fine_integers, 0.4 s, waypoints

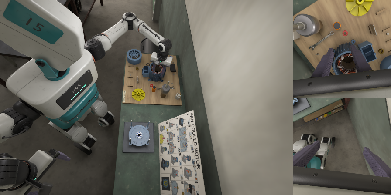R 309 -315 357, 0 0 -100, 0 -100 0, 128. L 355 473 146, 0 0 -100, -98 -22 0, 51. Base. Camera 556 -174 1019, -17 44 -88, 85 51 9
30880,-31496,35712,-31407,20,-12,12800,35531,47331,14609,24468,-19618,19,5085,0,0,0

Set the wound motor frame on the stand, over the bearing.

30872,-31496,35706,-31415,19,-12,12800,36323,56905,14062,27350,-15507,46,5085,-2,-1,0
